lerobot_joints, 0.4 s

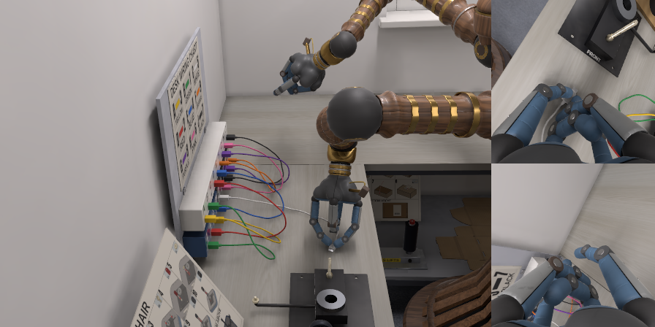R joints 60 108 -99 130 45 -76 -77, 732 -322 243, 73 -26 -63, -59 22 -78, 0, tips 0 27 137, 17 0 179, 0 -26 93, -17 0 178. L joints 27 102 -121 122 82 -89 -4, 536 212 24, 7 53 -85, 12 84 53, 0, tips 0 -27 137, 12 -2 176, 0 26 94, -11 -2 173. Torso joints 190. Base. Camera 508 1443 962, 17 -85 -49, -98 -17 -6
{"right_j1.pos": 60.3, "right_j2.pos": 107.8, "right_j3.pos": -99.2, "right_j4.pos": 129.8, "right_j5.pos": 45.1, "right_j6.pos": -76.0, "right_j7.pos": -77.2, "right_grip.pos": 0, "right_thumb_x.pos": 0.0, "right_thumb_y.pos": 27.1, "right_thumb_z.pos": 136.6, "right_index_x.pos": 17.3, "right_index_y.pos": -0.4, "right_index_z.pos": 178.7, "right_middle_x.pos": 0.0, "right_middle_y.pos": -26.0, "right_middle_z.pos": 93.0, "right_ring_x.pos": -17.2, "right_ring_y.pos": -0.2, "right_ring_z.pos": 178.3, "left_j1.pos": 27.3, "left_j2.pos": 102.4, "left_j3.pos": -120.9, "left_j4.pos": 122.0, "left_j5.pos": 81.7, "left_j6.pos": -89.2, "left_j7.pos": -4.2, "left_grip.pos": 0, "left_thumb_x.pos": 0.0, "left_thumb_y.pos": -26.8, "left_thumb_z.pos": 136.6, "left_index_x.pos": 12.4, "left_index_y.pos": -2.1, "left_index_z.pos": 176.0, "left_middle_x.pos": 0.0, "left_middle_y.pos": 25.8, "left_middle_z.pos": 93.6, "left_ring_x.pos": -10.6, "left_ring_y.pos": -2.0, "left_ring_z.pos": 173.4, "t1.pos": 190.0, "forward.pos": 0.0, "left.pos": 0.0, "turn_left.pos": 0.0}

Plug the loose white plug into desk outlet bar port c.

{"right_j1.pos": 60.3, "right_j2.pos": 107.8, "right_j3.pos": -99.2, "right_j4.pos": 129.7, "right_j5.pos": 45.2, "right_j6.pos": -76.0, "right_j7.pos": -77.2, "right_grip.pos": 0, "right_thumb_x.pos": 0.0, "right_thumb_y.pos": 34.6, "right_thumb_z.pos": 120.7, "right_index_x.pos": 17.7, "right_index_y.pos": -0.2, "right_index_z.pos": 178.7, "right_middle_x.pos": 0.0, "right_middle_y.pos": -24.6, "right_middle_z.pos": 108.8, "right_ring_x.pos": -17.3, "right_ring_y.pos": -0.2, "right_ring_z.pos": 177.6, "left_j1.pos": 27.9, "left_j2.pos": 104.4, "left_j3.pos": -123.1, "left_j4.pos": 128.9, "left_j5.pos": 73.8, "left_j6.pos": -86.5, "left_j7.pos": -10.1, "left_grip.pos": 0, "left_thumb_x.pos": 0.0, "left_thumb_y.pos": -33.9, "left_thumb_z.pos": 121.7, "left_index_x.pos": 0.9, "left_index_y.pos": -1.8, "left_index_z.pos": 168.9, "left_middle_x.pos": 0.0, "left_middle_y.pos": 24.5, "left_middle_z.pos": 108.6, "left_ring_x.pos": 0.1, "left_ring_y.pos": -2.2, "left_ring_z.pos": 166.5, "t1.pos": 189.6, "forward.pos": 0.1, "left.pos": 0.1, "turn_left.pos": 0.0}
